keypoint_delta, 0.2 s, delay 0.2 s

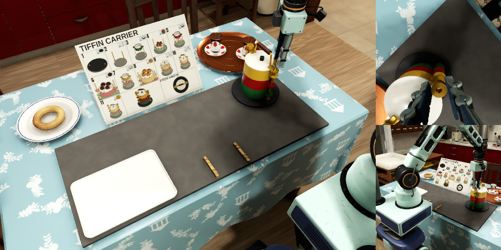R 297 603 805, 0 100 1, 1 1 -100, 26. Base. Camera 829, -2 76 65, 100 2 0

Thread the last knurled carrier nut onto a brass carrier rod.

R500504500499499492499499508 B500500500
